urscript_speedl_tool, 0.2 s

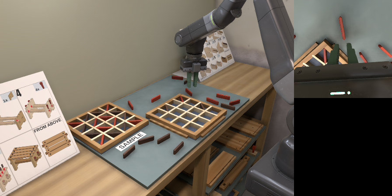R 202 497 1103, 0 100 -1, 97 0 23, 18. Base. Camera 575, -1 46 89, 100 1 0

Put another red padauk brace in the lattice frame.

speedl(in_tool([0.123, 0.004, 0.031, -0.05, 0.00, -0.23]), a=5)
rq_move(214)
set_base([0.000, 0.000, 0.00])
